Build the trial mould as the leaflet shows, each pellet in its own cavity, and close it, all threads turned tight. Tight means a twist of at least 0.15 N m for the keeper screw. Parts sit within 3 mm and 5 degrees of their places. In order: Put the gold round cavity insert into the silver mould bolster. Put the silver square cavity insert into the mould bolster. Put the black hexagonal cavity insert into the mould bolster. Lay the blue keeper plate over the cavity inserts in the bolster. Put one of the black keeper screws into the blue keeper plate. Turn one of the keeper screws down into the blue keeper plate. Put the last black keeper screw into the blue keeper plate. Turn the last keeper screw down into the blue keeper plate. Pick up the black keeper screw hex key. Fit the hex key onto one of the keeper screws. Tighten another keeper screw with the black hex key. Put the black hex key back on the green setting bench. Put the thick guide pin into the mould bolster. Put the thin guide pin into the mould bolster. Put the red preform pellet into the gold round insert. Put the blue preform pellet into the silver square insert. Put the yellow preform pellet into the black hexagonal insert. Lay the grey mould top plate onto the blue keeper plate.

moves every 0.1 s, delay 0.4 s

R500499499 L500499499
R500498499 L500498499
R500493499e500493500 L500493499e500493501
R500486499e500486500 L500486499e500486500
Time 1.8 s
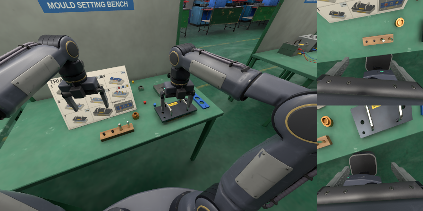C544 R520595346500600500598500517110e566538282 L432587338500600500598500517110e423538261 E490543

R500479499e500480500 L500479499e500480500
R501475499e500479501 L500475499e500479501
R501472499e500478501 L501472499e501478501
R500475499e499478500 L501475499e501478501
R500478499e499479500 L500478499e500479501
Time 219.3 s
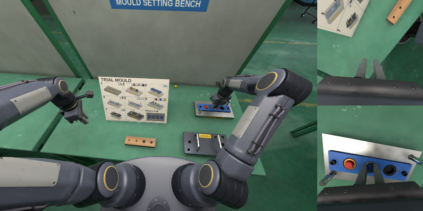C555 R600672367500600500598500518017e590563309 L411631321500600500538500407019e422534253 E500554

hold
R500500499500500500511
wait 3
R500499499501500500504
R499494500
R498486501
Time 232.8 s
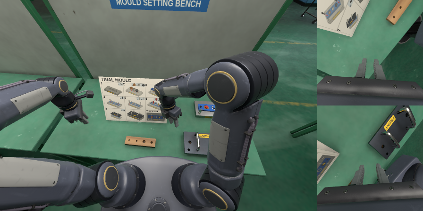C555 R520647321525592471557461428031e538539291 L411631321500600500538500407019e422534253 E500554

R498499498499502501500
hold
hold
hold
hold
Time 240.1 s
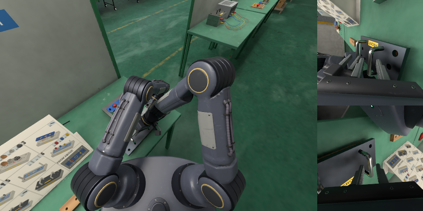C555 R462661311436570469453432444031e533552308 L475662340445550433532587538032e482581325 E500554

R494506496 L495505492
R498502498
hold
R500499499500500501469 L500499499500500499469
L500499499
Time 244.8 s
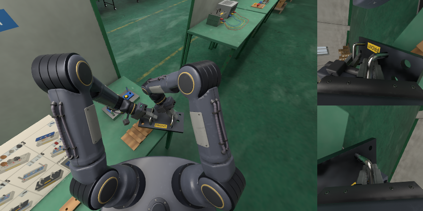C555 R527649334561570463572432492014e529556310 L499648332586550490450586505014e445547305 E500554

hold
hold
L500495498
B501499505
R499495499 B503498515
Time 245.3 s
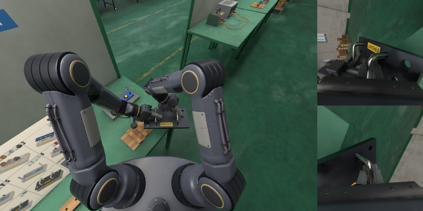C555 R532648338566570471573432501014e530554309 L504647333586550502450586499014e446545302 E500554

B504497526
B506496536
B508495546
B510494556
B511494564
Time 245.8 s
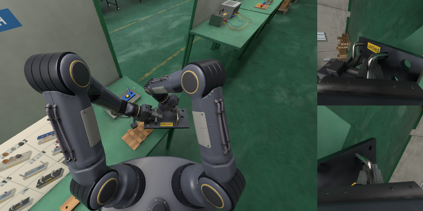C555 R532648338566569471573431501014e531554309 L505647333586550502450586499014e446545303 E500554

B512493570
B514492576
B514492577
B514492580
B514492581
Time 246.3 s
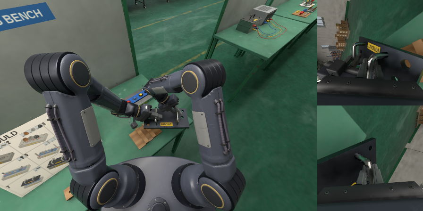C555 R532648338566569471573431501014e532554308 L504647333586551502449586499014e447545303 E500554

B515492582
B514492578
B513493575
B512493571
B511493564
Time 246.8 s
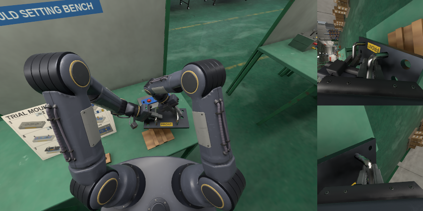C555 R532648338566569471573431501014e532554308 L504647333586551502449586499014e447545303 E500554

B510494557
B508495547
B507496538
B505497527
B503498516
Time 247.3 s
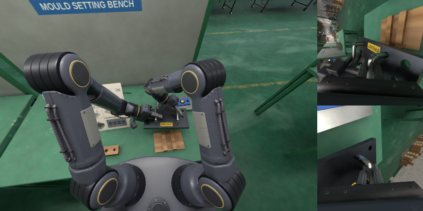C555 R532648338566569471573431501014e531554308 L504647332586551502449586499014e447544303 E500554

hold
hold
hold
hold
R503493507 L503494507
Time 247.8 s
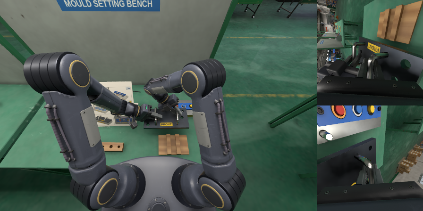C555 R532648338566569471573431501014e530554309 L504647332586551502449586499014e446544302 E500554

R509492516500501500500 L509492516
R518490526 L517491526
R524489533 L524490532
R528487538 L528488537
R530487540 L530488539
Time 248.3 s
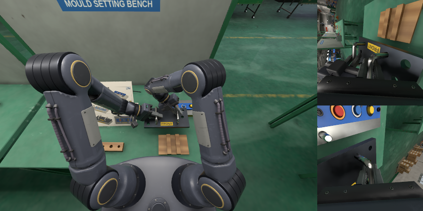C555 R533648340566569471573431501014e531554310 L506646335586550501450586499014e447545303 E500554

R530489540 L530489540
R530491540 L530491540
R527495535 L526495535
R522499529 L521499528e521520516
R513504518 L513503518
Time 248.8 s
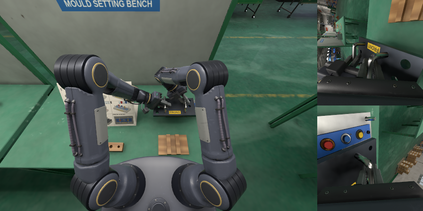C555 R547645358566569471573431501014e536559315 L519644353586550501450586499014e454549308 E500554

R506506509 L506505509
R500503502 L500502502
L498496500501500500500
hold
hold
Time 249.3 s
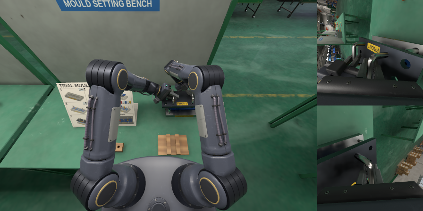C555 R559647373566570471573432501014e540568322 L531646368586550501450586499014e464558315 E500554

R507496495 L507496495
R515499492 L515498492
R517502491 L516502491
R510504494 L510504494
R503502497 L502502497
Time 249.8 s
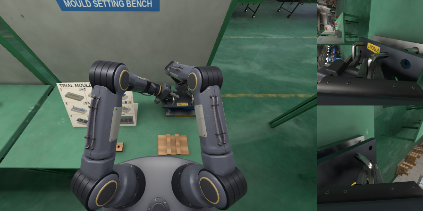C555 R560649374566570471573432501014e540570324 L532648368586551501449586499014e465560316 E500554

hold
L497494499
hold
hold
hold
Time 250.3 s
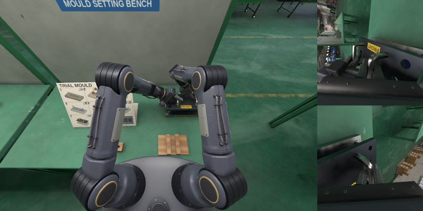C555 R566653371566570471573432501014e543568323 L538652366586551500449586499014e468562317 E500554

R497494498 L497494498
R496493498 L496494498
R496493498
hold
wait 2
R499496498 L499496499
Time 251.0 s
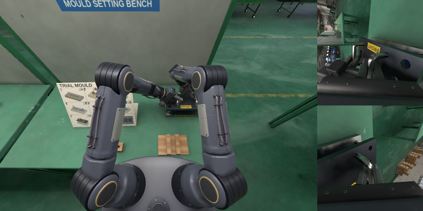C555 R566652371566570471573432501014e543568323 L538651366586551500449586499014e468562317 E500554

R499498498 L499499499
R499500499 L499500499
R498499499 L498500499
R498499499 L498500499
R498499498 L498500498
R497500498 L498500498
R497499498 L498500498
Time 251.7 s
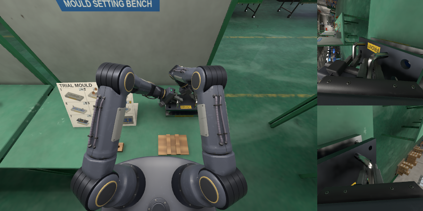C555 R566654371566570471573432501014e543569324 L538653366586551500449586499014e468563318 E500554

R497499498 L498500499
R498499499 L498500499
R498499499 L498500499
R498499498 L498500498
R498499498 L498500498
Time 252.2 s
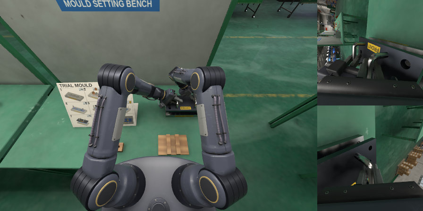C555 R566657371566570471573432501014e543571325 L538656366586551500449586499014e468564319 E500554

R498499499 L498500498
R498499499 L498500499
R498499499 L498500499
R497500498 L498500498
R497500499 L498500498
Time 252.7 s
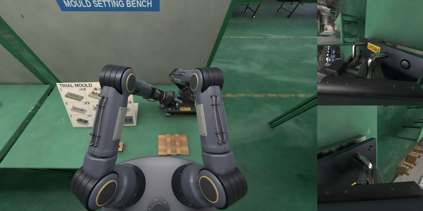C555 R566659371566569471573431501014e542572326 L538658366586550500450586499014e468566321 E500554

R497499498 L498500498
R498499499 L498500499
R498499499 L498500499
R498501499 L498501499501500501500
R498494499500500500500 L498495499
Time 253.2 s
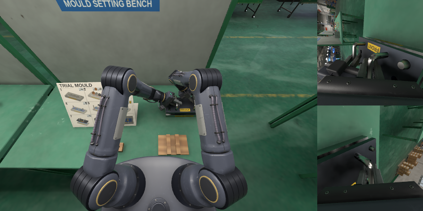C555 R566662371566570471573432501014e542574327 L538661366586551501449586499014e469568322 E500554

hold
hold
hold
hold
hold
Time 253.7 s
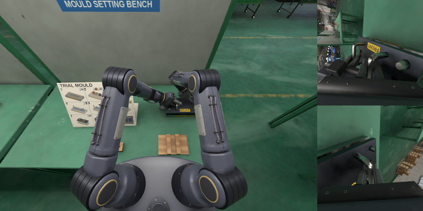C555 R566663372566569470572431501014e542575328 L538662367586550501450586499014e469569323 E500554

R498498499 L498498498
R499505498501500500517 L499505498501500500517
hold
R499506498 L499506498
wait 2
L499503499
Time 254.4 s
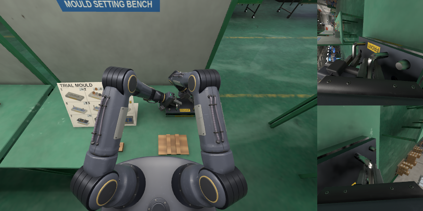C555 R566663372566569471572431501014e542575328 L539662367587550501450587499014e469569324 E500554

R497503499 L498502499
R491497501 L490497499
R484489505 L481492499
R481481506500500501500 L476485498
R484477504 L479482497
R489473503 L485477498
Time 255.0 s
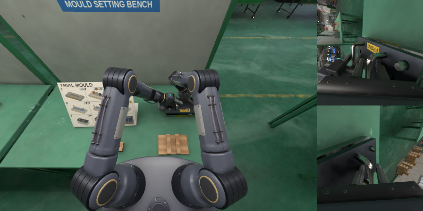C555 R566663372567569471572430500029e542576329 L538663367587550501450587500030e469570324 E500554

R494471502 L492473498
R498473500 L497474499
R499477499 L499478499
R500486499 L499486499
hold
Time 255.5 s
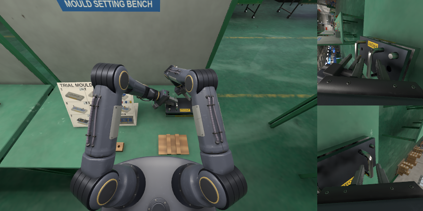C555 R559654375566569471573431501031e539574327 L529655367586550501450586500031e463563321 E500554

hold
hold
hold
hold
L501499499
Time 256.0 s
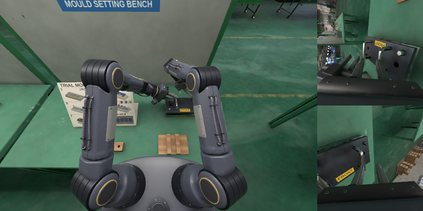C555 R558645376566569471573431500031e539570325 L528646367586551501449586500031e461558317 E500554

R501500499
L501500499
hold
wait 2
R498487500 L496483499e501492493
R496476500 L493467498
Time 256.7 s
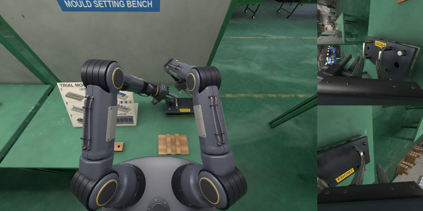C555 R558645376566569471573431501031e539570325 L528647367586551501449586500031e461558317 E500554

R494467500 L491456498
R494464501 L490455498
R494461502 L490458500
R494465501 L493468499
R495469501 L496481499
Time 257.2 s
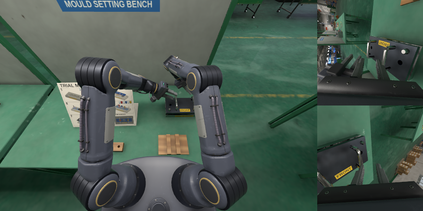C555 R557639376566569471573431500031e539568324 L526638367586551501449586500031e461554313 E500554

R497476501
R499487500
hold
hold
hold
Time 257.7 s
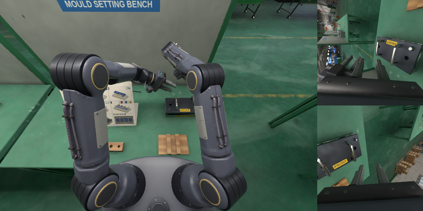C555 R555622377566570471573431500031e538564321 L523622367586551501449586499031e457546305 E500554

hold
hold
hold
hold
hold
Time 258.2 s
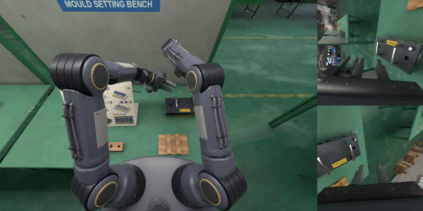C555 R554620377566569471573431500031e537564320 L523622367586551501449586500031e457546304 E500554

hold
hold
hold
hold
hold
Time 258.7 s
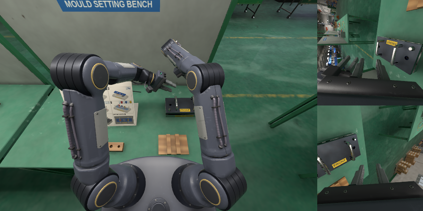C555 R554620377566569471573431501031e537564320 L523622367586551501449586500031e457546304 E500554

done
